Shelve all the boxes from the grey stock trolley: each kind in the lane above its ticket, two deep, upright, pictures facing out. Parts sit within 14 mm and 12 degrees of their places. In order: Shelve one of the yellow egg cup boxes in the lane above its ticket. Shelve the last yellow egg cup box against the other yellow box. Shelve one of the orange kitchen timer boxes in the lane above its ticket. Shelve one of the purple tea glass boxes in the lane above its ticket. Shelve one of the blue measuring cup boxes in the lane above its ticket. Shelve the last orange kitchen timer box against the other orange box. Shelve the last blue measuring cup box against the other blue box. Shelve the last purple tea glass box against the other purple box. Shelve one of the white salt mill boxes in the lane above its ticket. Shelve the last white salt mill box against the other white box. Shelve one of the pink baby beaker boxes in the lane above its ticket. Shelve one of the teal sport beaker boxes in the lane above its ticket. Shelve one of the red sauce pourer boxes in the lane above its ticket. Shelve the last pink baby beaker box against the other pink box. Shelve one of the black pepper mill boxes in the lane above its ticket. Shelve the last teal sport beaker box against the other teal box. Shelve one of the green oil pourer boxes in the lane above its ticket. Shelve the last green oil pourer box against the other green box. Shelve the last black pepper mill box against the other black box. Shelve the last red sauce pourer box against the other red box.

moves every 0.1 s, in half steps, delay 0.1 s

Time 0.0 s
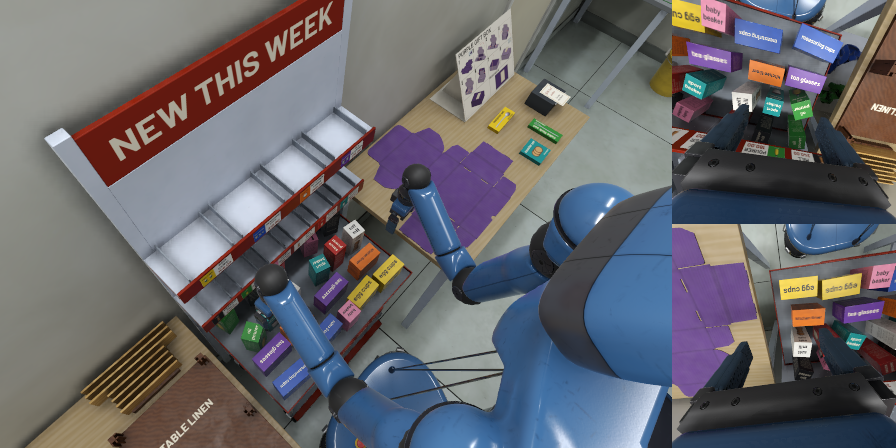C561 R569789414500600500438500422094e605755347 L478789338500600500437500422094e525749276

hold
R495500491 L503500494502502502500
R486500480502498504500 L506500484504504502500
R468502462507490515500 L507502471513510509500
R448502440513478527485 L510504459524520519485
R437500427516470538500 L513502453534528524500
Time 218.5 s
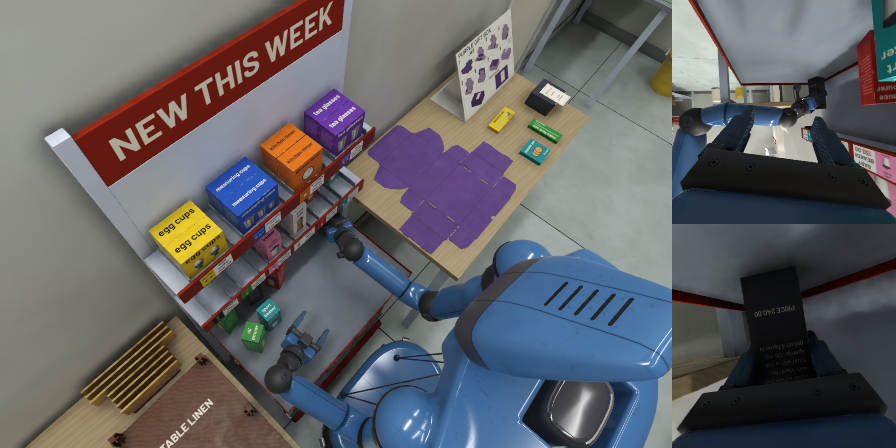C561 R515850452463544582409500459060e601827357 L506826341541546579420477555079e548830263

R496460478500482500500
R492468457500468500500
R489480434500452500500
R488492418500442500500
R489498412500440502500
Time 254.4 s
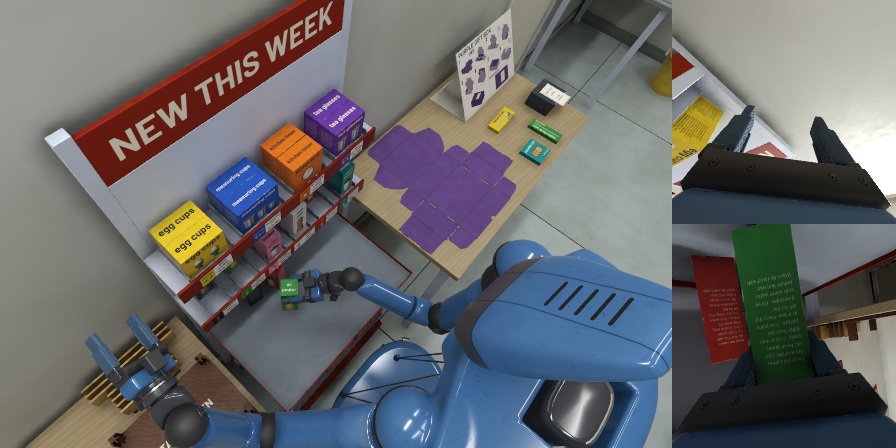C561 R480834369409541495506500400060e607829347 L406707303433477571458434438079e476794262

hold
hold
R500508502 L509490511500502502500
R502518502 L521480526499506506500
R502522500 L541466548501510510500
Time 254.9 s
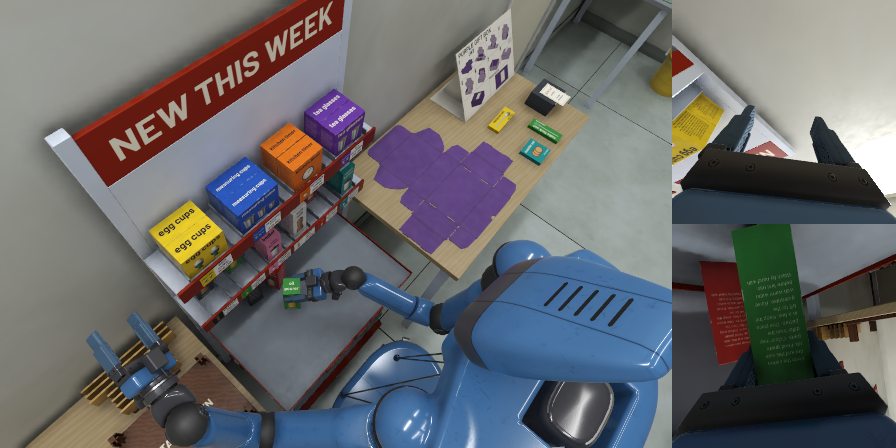C561 R481835370409541495506500400060e608829347 L407706305434476571458433439079e476794262

R502522500 L560454566501514514500
R500516500 L575450576500516516500
R500510500500500502513 L584456579502518516500
L591470576503520514500
R502500500 L595486570503522512500
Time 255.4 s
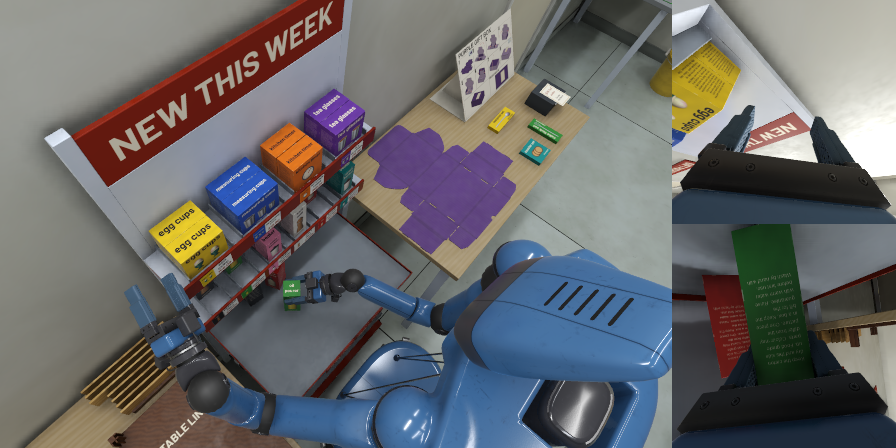C561 R481840370409540495506500400060e609829347 L426695324449467580459428444079e475791273

L596514564503520508500
L593540558502518504500
R500500500 L581564551498518496500
L568584543495516489500
L555600536493514485500
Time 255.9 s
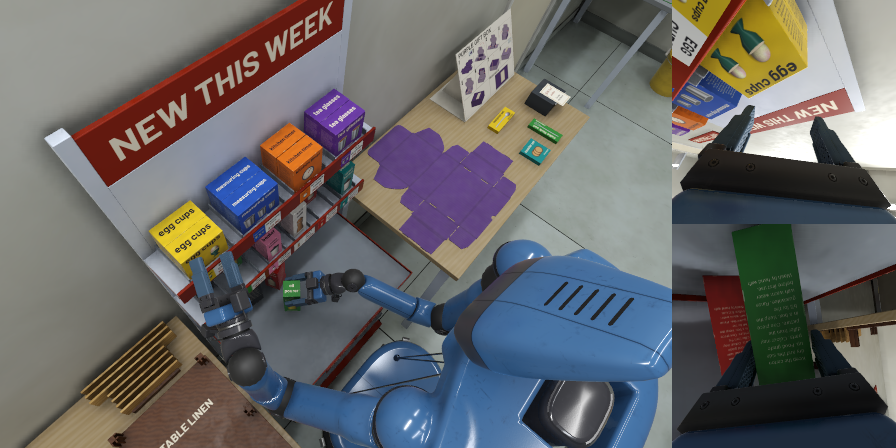C561 R481840370409540495506500400073e609829347 L451705341465466587451428451079e486801284

R502498500 L545608531492512483500
R510494501 L538610526490510479500
R522490500 L530614523490510477500
R536484502 L526616523489510475500
R548478503 L524618521487508473500
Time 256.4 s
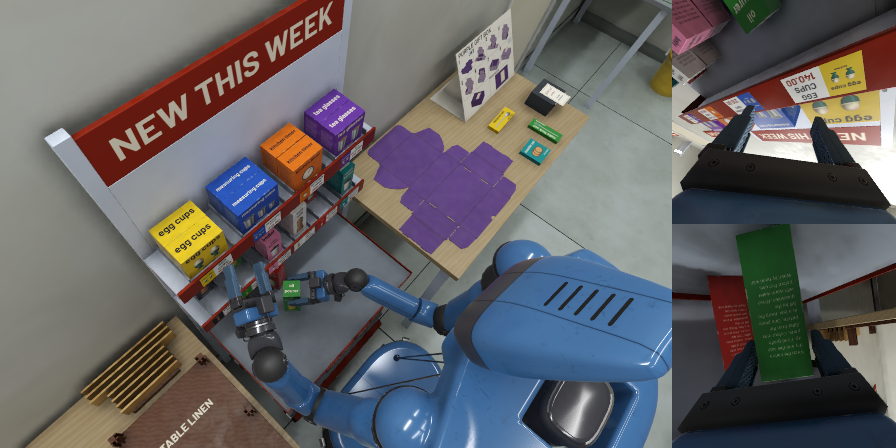C561 R485838370409540495506500400073e611829346 L462736349468479593433435463079e509819281

R562472502 L524620519485508472500
R572466507500502500506 L522620516485506472500
R572458523502508504500 L523618514485506472500
R566454539503514508500 L523618512485506472500
R560452546505518509500 L525620513485506472500
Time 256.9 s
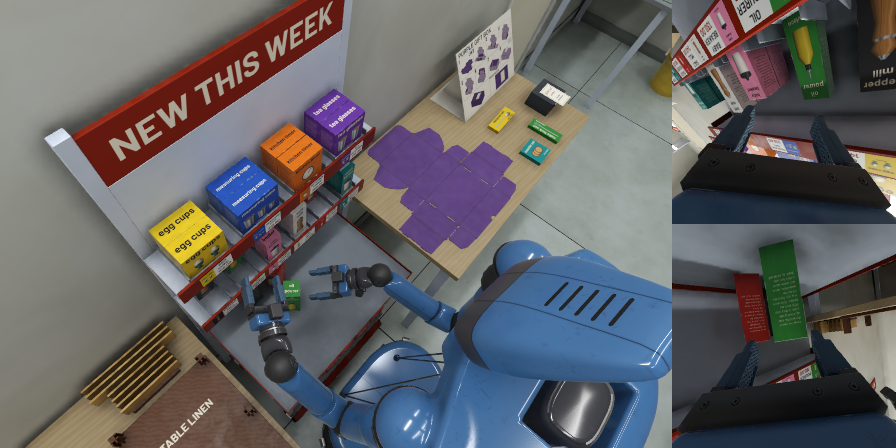C561 R503829374408538499501501400075e624830341 L468769353472500596416452475079e530827272

R554456544505518509500 L525620511483506472500
R539468532505512507500 L527620507483506472500
R524480519502506504500 L528620505483506474500
R511490509 L530618505483504474500
R502498502500502500500 L530618503483504472500
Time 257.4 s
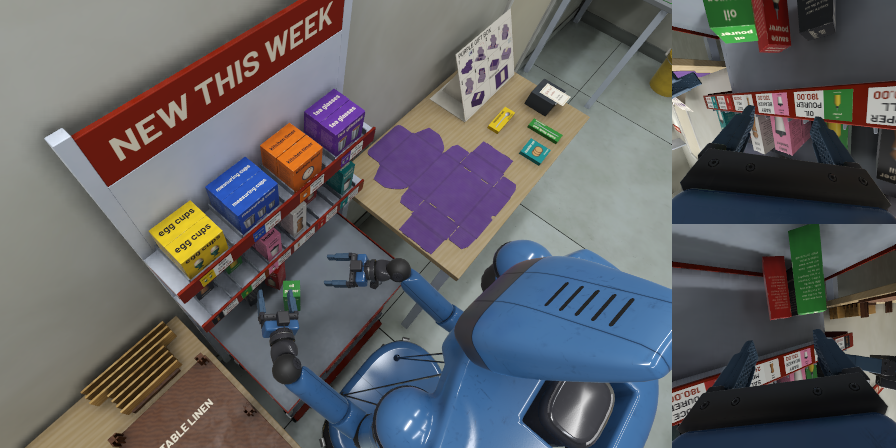C561 R514820383406533511490504401079e631829336 L476803356480522595405472486079e545830264

L532618501483506474500
L534614499482506476500
L532606497484504476500
L528592497486504478500
L520566498489504485500
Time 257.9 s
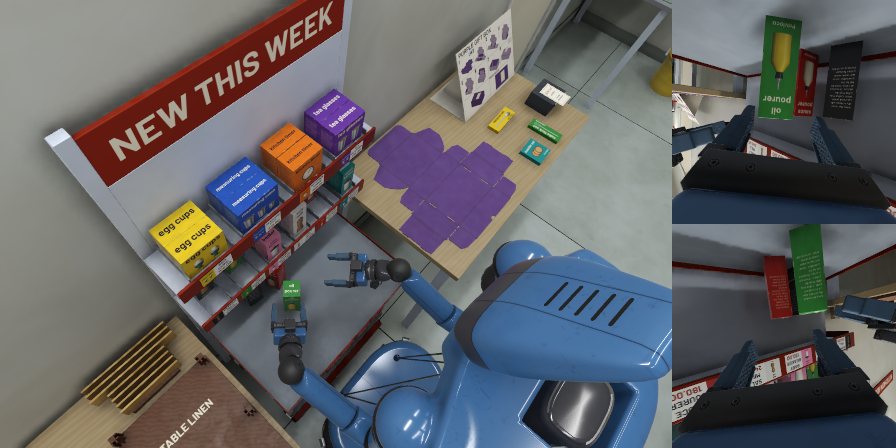C561 R514820383406533511489504401079e632829336 L485834356491540591400495493079e554830259

L514540497493502491500
L506518499
L502504500
hold
hold
L497506512
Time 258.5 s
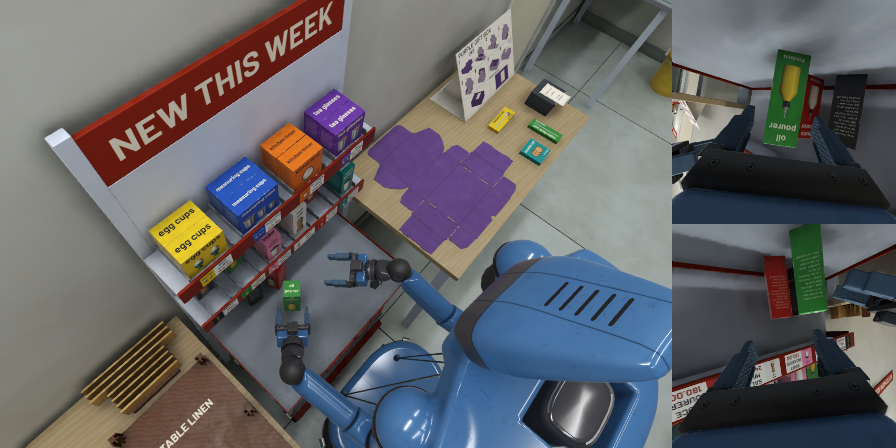C561 R514820383406533511489504401079e632829336 L487842356495544590400500494079e555830258

L495512528
L497520544
L496526556
L496526554
L497520544
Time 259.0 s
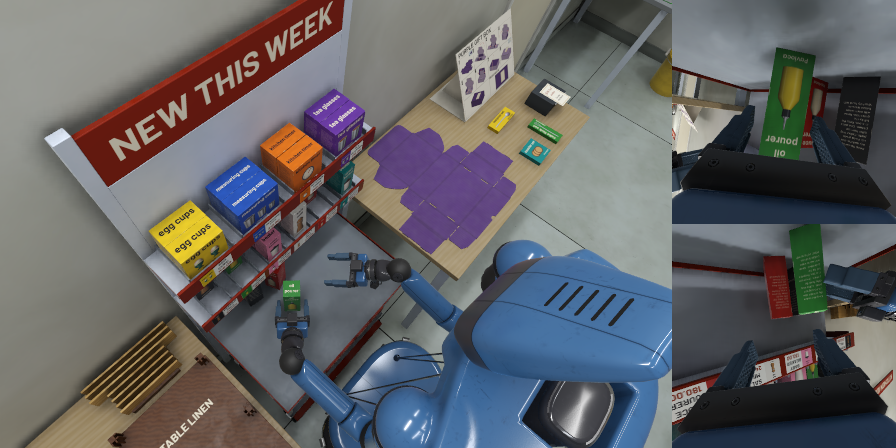C561 R514820383406533511489504401079e632829336 L486846365495544590400500494079e550830261

L499516534
L500512524
L500508518
L499506510500500500479
L500504504
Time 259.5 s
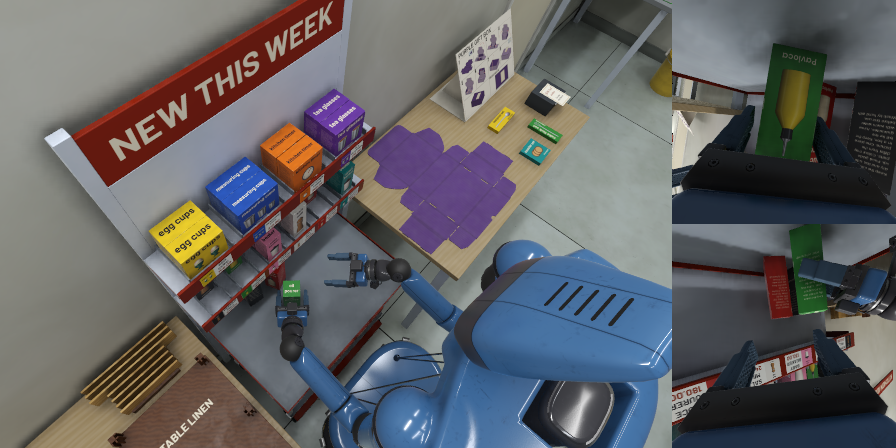C561 R514820383406533511489504401079e632829336 L486850374495544590400500494079e546830265

L500500502
hold
hold
hold
hold
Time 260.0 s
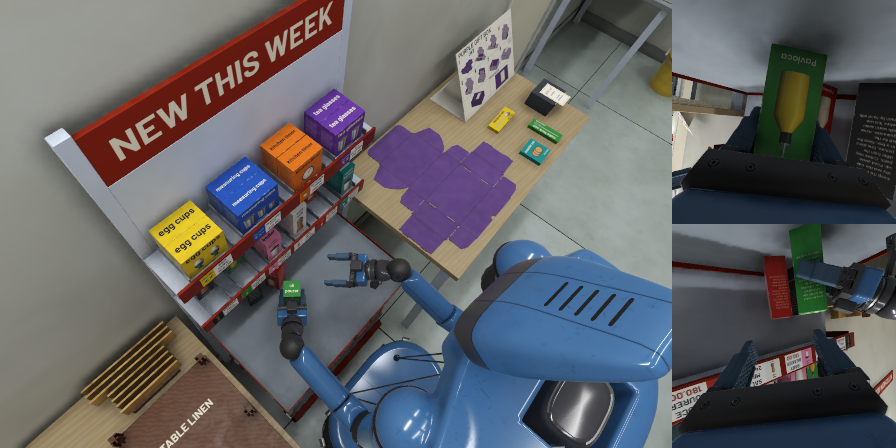C561 R514820383406533511489504401079e632829336 L486851375495544590400500494060e545830266

L500500500500500500497
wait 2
L500496500
L500484500
L500464500
L495438493500498500500
L487416487500494500500
L480398478500482500500
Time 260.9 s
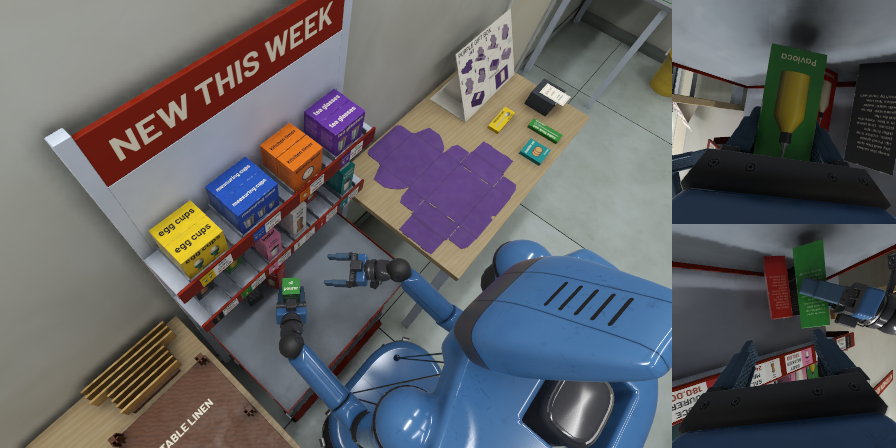C561 R514820383406533511489504401079e632829336 L485841374494544590400500493060e545830266

L473388471500468500500
L467384466500460500500
L465384464502456500500
L465384464502454500500
L465384464500454500500
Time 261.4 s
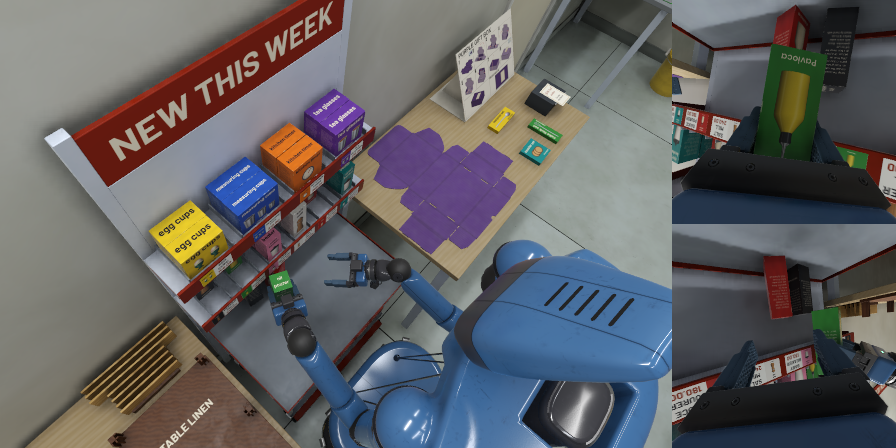C561 R514820383406533511489504401079e632829336 L477810365464544582408500460060e543830268

L465384466500454500500
L465386468500456500500
L469392473500464502500
L472404479500474502500
L479430486500486500500
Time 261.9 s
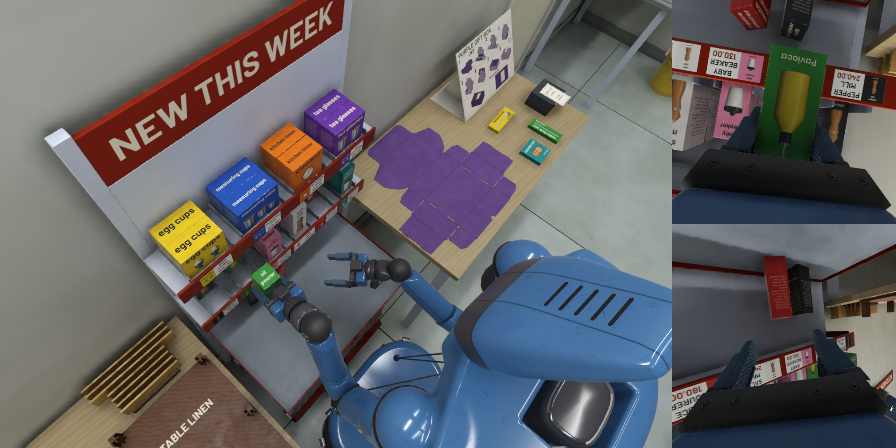C561 R514820383406533511489504401079e632829336 L468780356436544563430500428060e530825286

L489458491500494500500
L494480495
hold
hold
hold
hold
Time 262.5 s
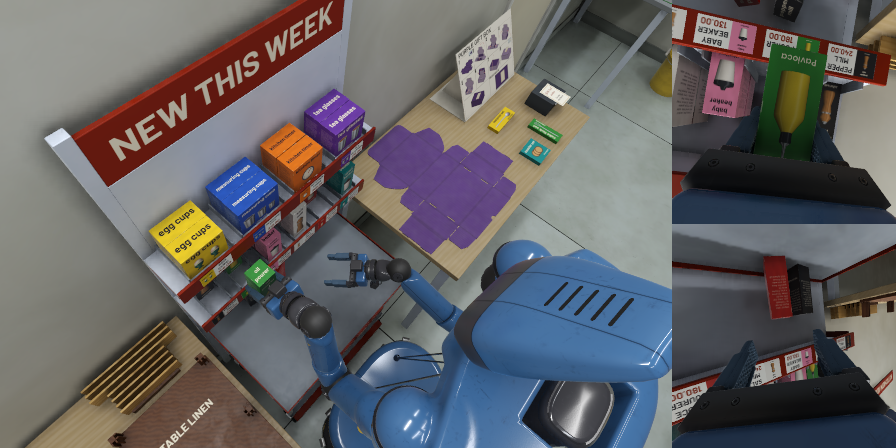C561 R514820383406533511489504401079e632829336 L465772354433544560434500425060e523820295

L491498509
L478498520
L462500534
L451502545
L449500545
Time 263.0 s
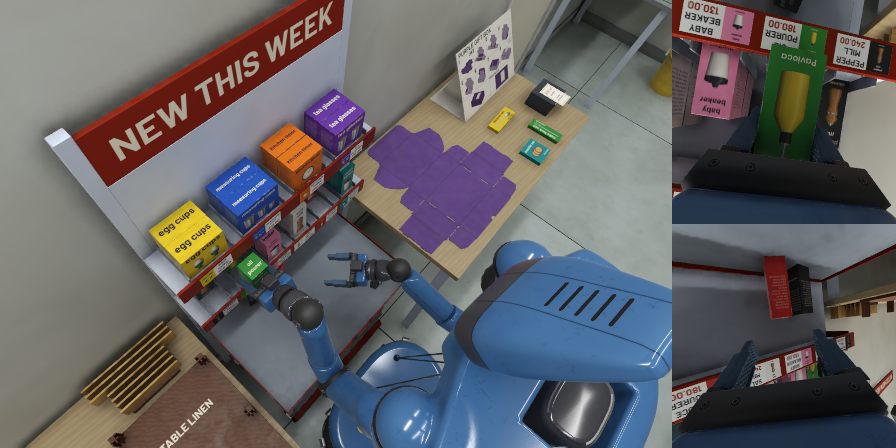C561 R514820383406533511489504401079e632829336 L459772360433544560434500425060e521818297

L454500541
L462502534
L471506525
L482514516
L491520509
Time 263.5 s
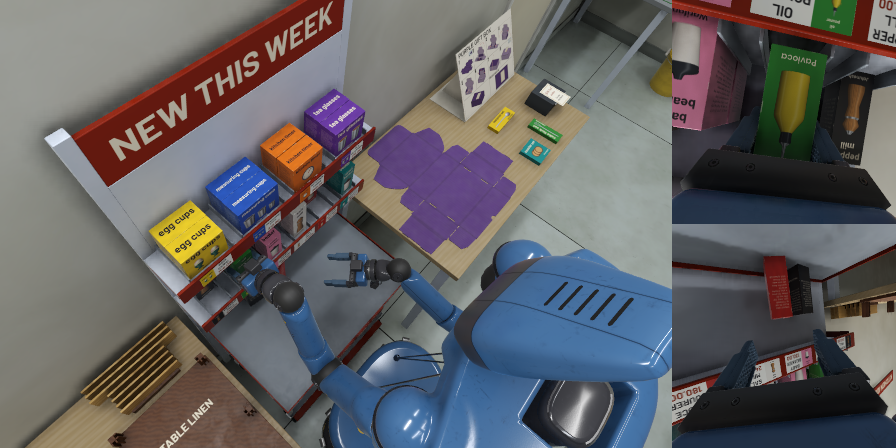C561 R514820383406533511489504401079e632829336 L448773370433544560434500425060e516814301

L498520502
L500516498
L500512498
L500506500500500500514
L502504500
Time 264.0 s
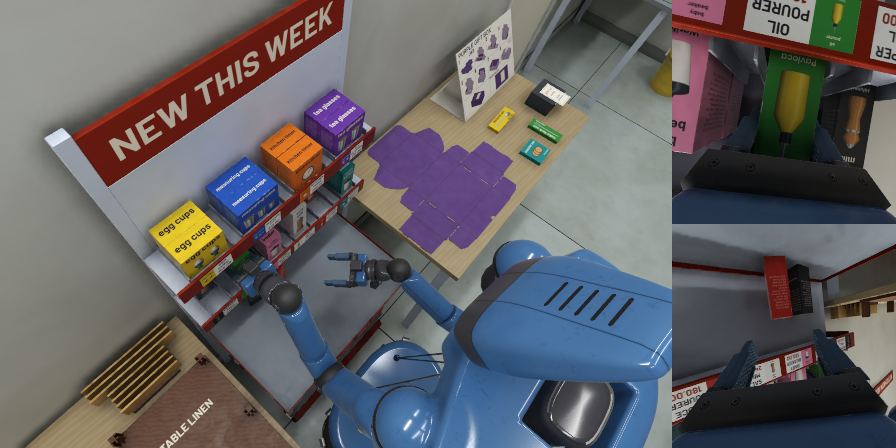C561 R514820383406533511489504401079e632829336 L447778370433544560434500425060e518816299

hold
hold
hold
hold
hold
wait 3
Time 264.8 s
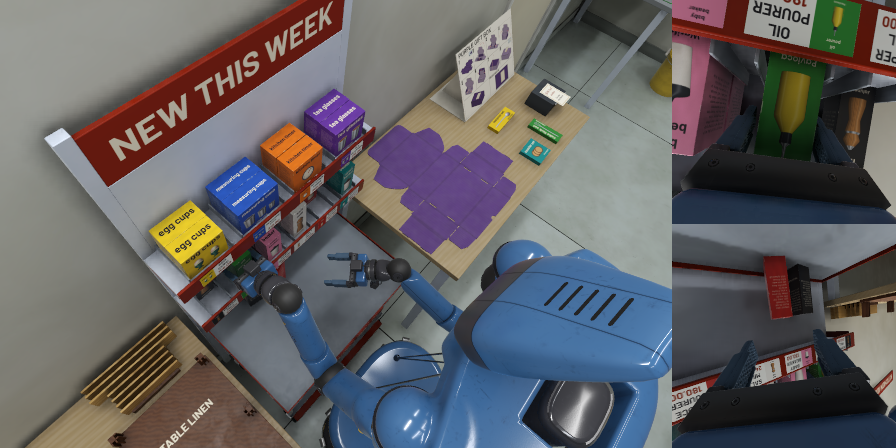C561 R514820383406533511489504401079e632829336 L447779370433544560434500425074e518817298

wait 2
L500498498
L509494491
R498500500 L518488484
R486504495 L529480475
R471510489500504500500 L538476468
R453518485498514498500 L544472460
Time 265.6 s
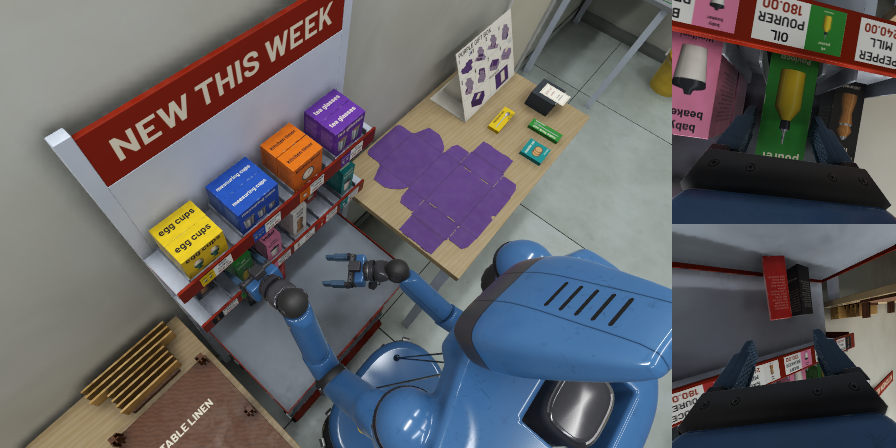C561 R512821382406533512489504401079e631829336 L452775366433544560433500425074e519817298

R438524480496522498500 L543470456
R432526477496526498500 L525480456497504506500
R432526477496530496500 L499496454495510512505
R430526477496536496500 L468514444494516519500
R426528476496540496500 L446526436491522527500
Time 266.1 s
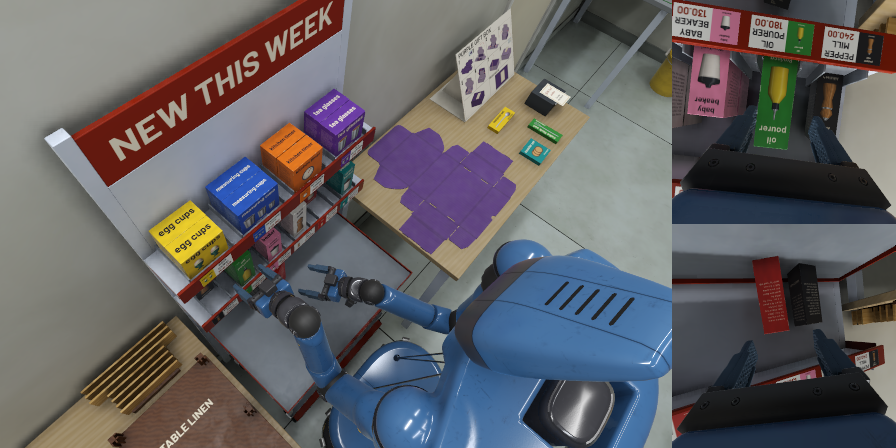C561 R494828376413536532466502406079e622830342 L458771354433541562430494429074e520819294

R418532474494546495500 L445528432491522529500
R413534471494548495500 L450524435491520525500
R416532471494544495500 L465516452494514517500
R424530474494538495500 L481510472
R436526477496530498500 L493504487500502502500
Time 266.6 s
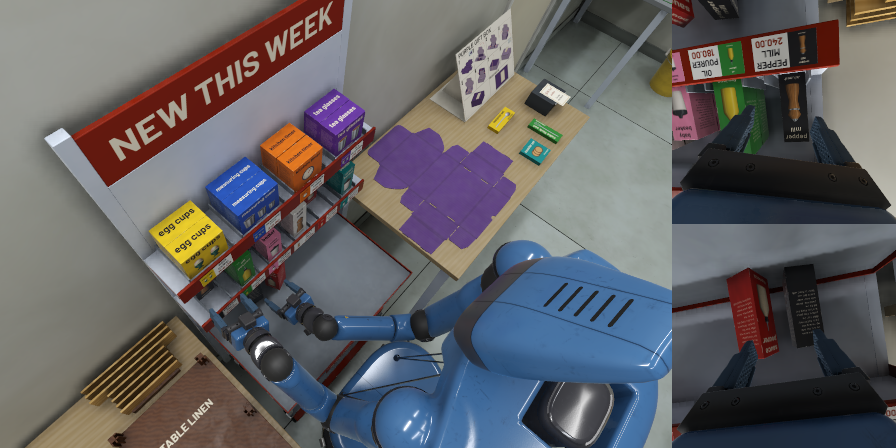C561 R471837368435542563431500428079e591825340 L445777337437532571422473443079e522825276

R448522479496520498500 L498500496500500502500
R461516484498510498500
R475510489498504500500
R488506495
hold
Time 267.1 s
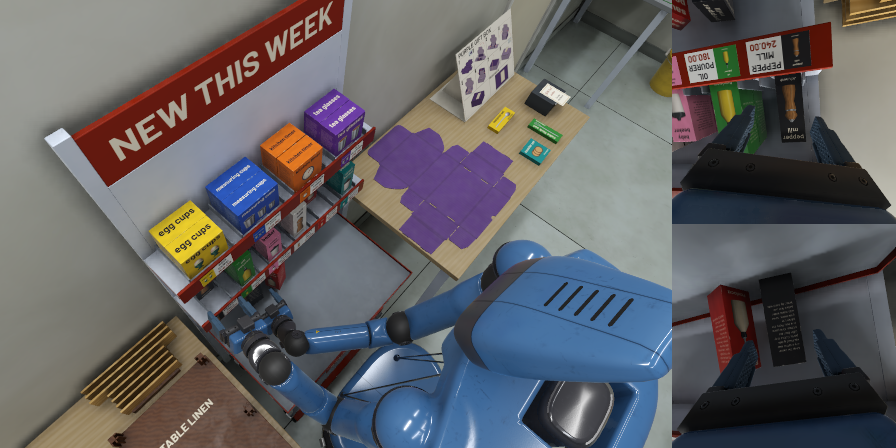C561 R459841364444544571421500438079e571815335 L445778336437531571422472443079e523825275

hold
R493504511
R482512522
R468522537
R461528546
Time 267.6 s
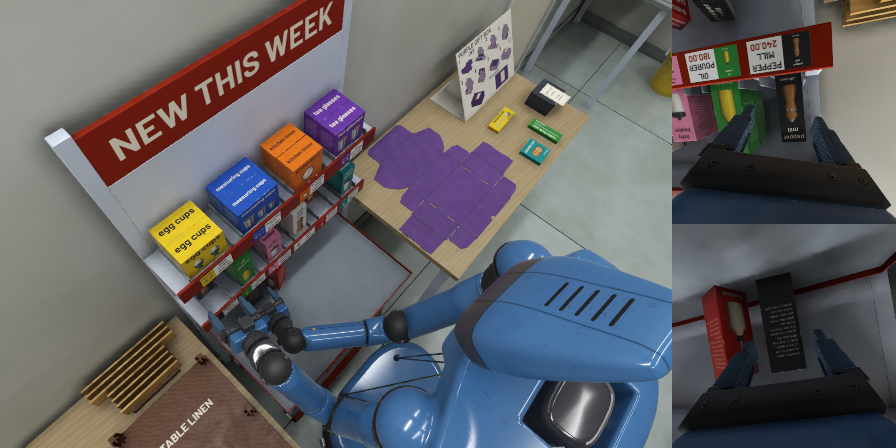C561 R456843367444544571421500438079e569814336 L445778336437531571422472443079e523825275

R465526545
R472522537
R479516528
R484512520
R489510513
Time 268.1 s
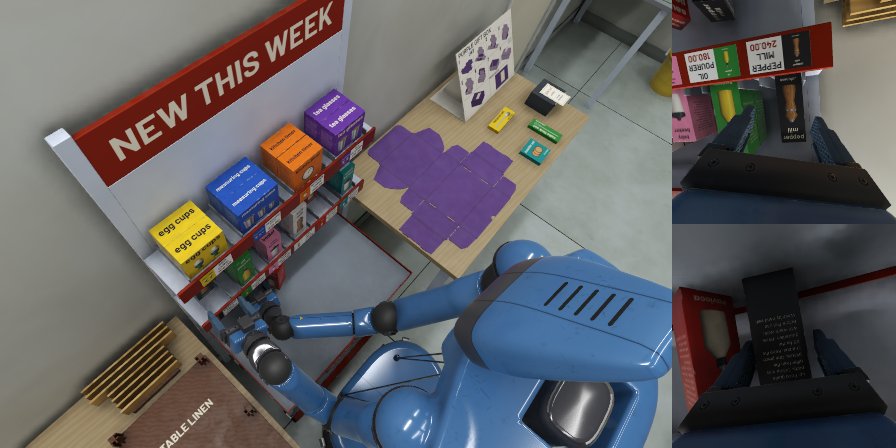C561 R448850378444544571421500438079e559806340 L445778337437531571422472443079e523825275

R493504509500500500478
R497502506
hold
R500500500
hold
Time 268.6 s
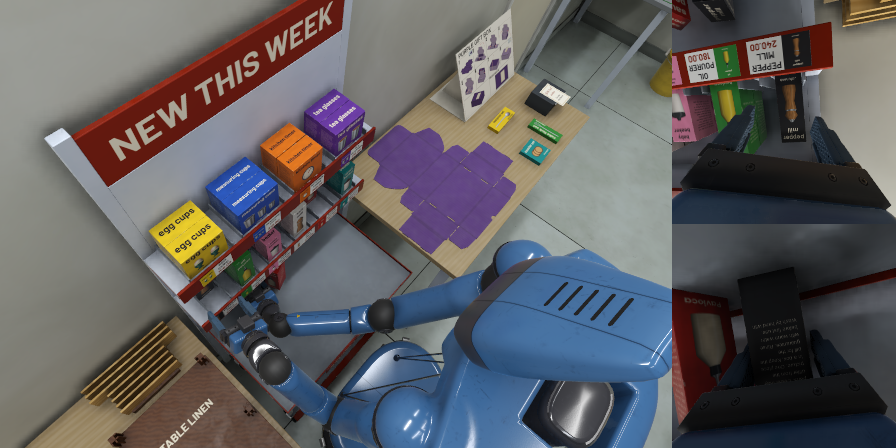C561 R447851380444544571421500438063e556803341 L445778337437531571422472443079e523825275

hold
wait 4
R500498500
R500488500
R502476498
R509476493500496500500
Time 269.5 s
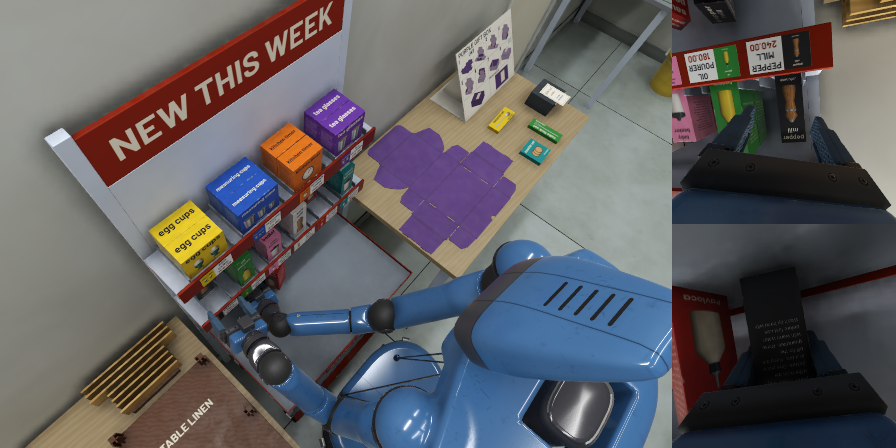C561 R447850380444544571421500438060e556804341 L445778337437531571422473443079e523825275

R518482484500490500500
R533490475502482500500
R545496468502474500500
R558500466500468500500
R566500467500464500500
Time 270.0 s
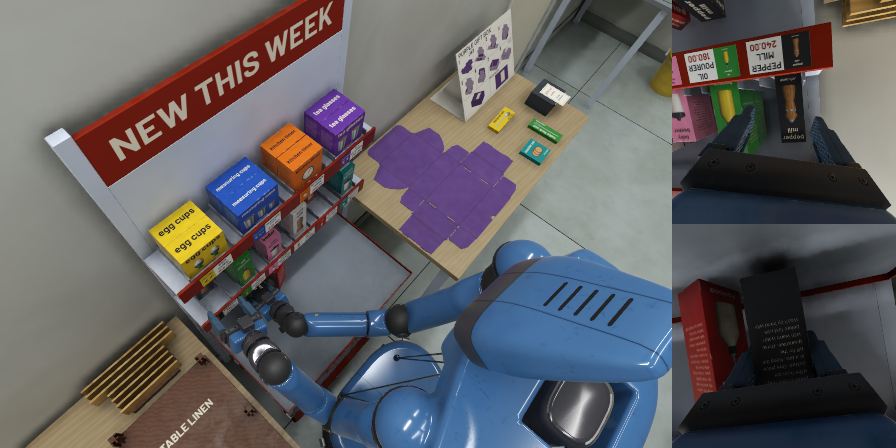C561 R455847373434544560433500426060e571815341 L445778337437531571422473443079e523825275

R571498473500456502500
R572494479500452502500
R566492489500452502500
R555492496500456500500
R549492497502460500500
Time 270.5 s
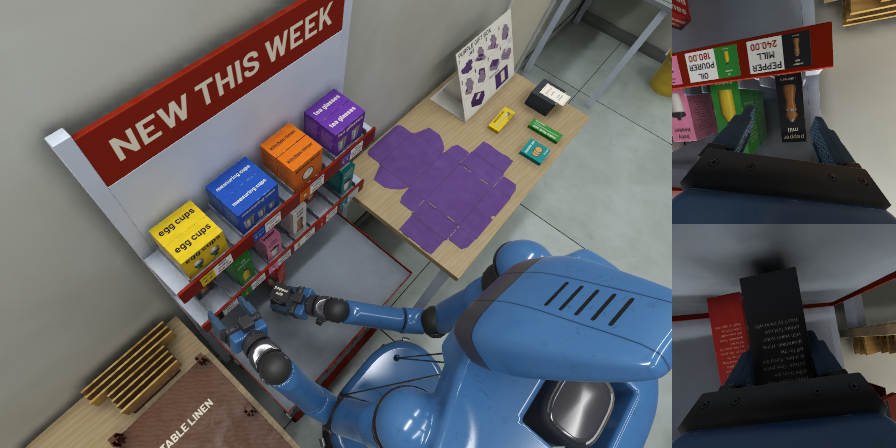C561 R474846367415544527470500405060e601828344 L445778337437531571422472443079e523825275

R545494493502462502500 L500500500
R546496487500462502500
R546496481500466500500
R538496480500478500500
R528500483500490500500
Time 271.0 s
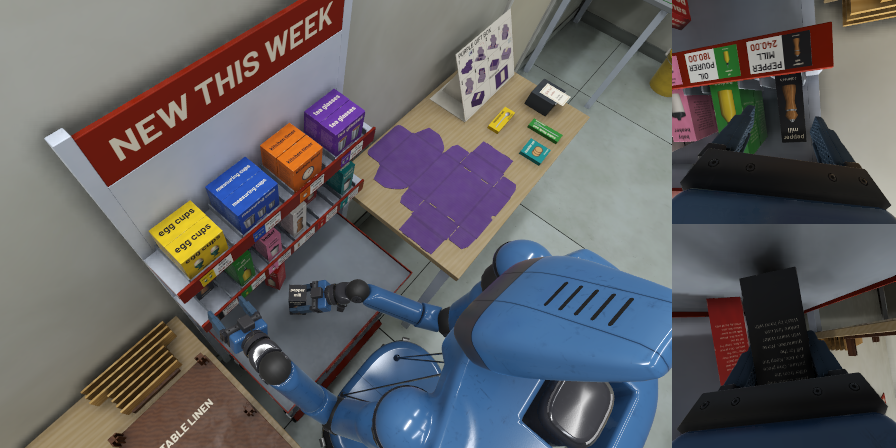C561 R487845364410544497503500400060e615830344 L445778337437531571422472443079e523825275

R515500491500496500500
hold
hold
hold
R500510498
R500520498
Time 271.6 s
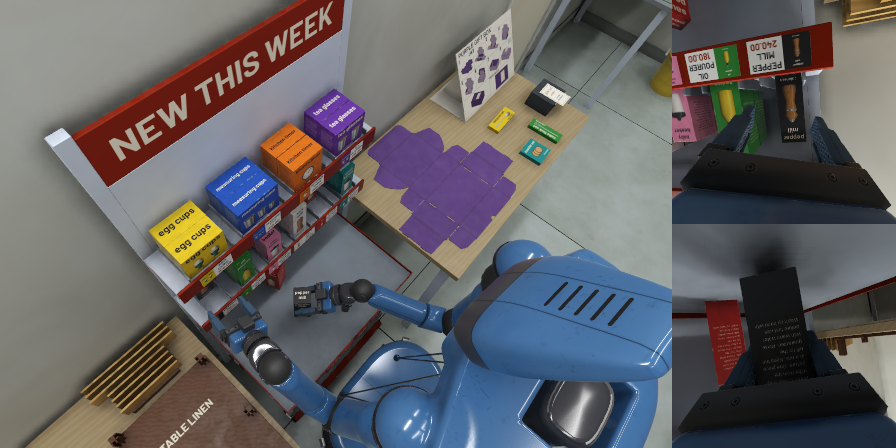C561 R490845362410544495506500400060e619830343 L445778337437531571422473443079e523825275

R500522500
R500520500
R500516500
R500508500500500500513
R502504500
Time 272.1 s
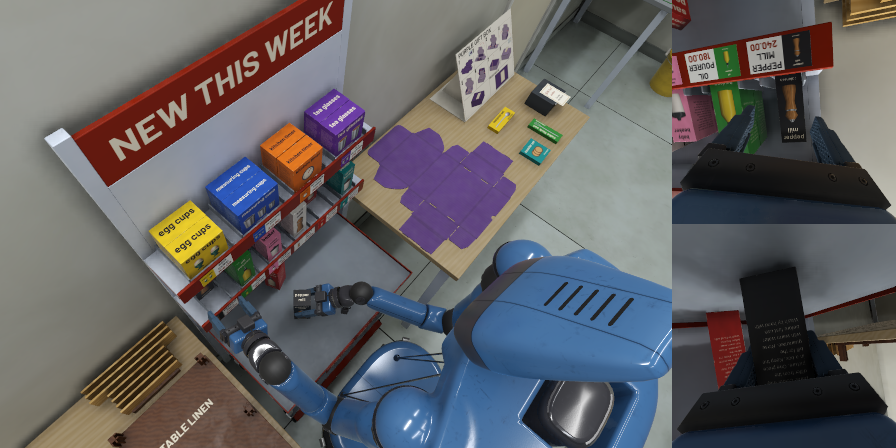C561 R490851362410544495506500400060e619830343 L445778337437531571422472443079e523825275

hold
hold
R500500500
hold
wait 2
L502502500
